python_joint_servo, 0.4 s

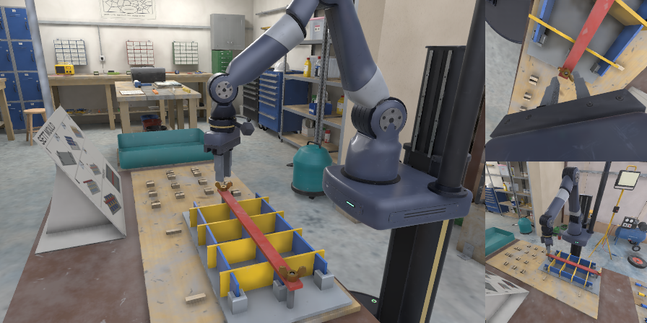R joints 5 35 93 0 51 37, 489 -35 123, 0 0 -100, 66 75 0, 30. Torso joints 531. Base. Camera 664 751 434, -26 -91 -32, -96 28 1
arm.servo_j([0.083, 0.618, 1.629, 0.005, 0.897, 0.641])
arm.gripper.move(0.030)
torso.move(0.531)
base.move(0.000, 0.000, 0.000)

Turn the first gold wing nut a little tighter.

arm.servo_j([0.081, 0.640, 1.633, 0.001, 0.869, 0.643])
